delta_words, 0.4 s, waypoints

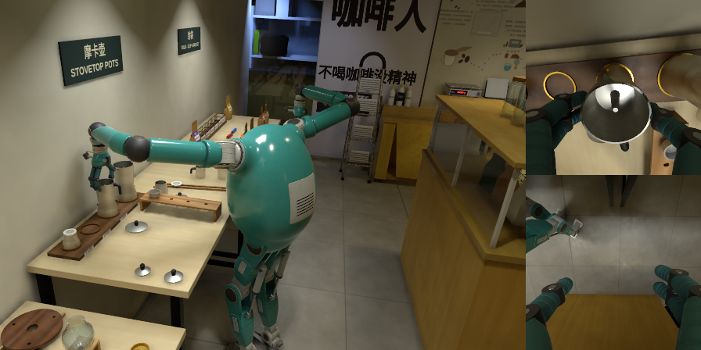R 226 626 2126, 1 100 -1, 11 0 99, 100, tips 0 -60 145, 12 58 146, -12 58 147. L -636 724 1531, -1 100 0, 32 0 95, 69, tips 0 47 145, 12 -38 146, -12 -40 146. Base. Camera 1734, 2 39 92, 100 -5 0

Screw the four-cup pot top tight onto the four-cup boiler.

R right 0 open 1t500499500i500500500m500500500 L down 3 away 4 cw 53 close 14t500474496i500520496m500521497
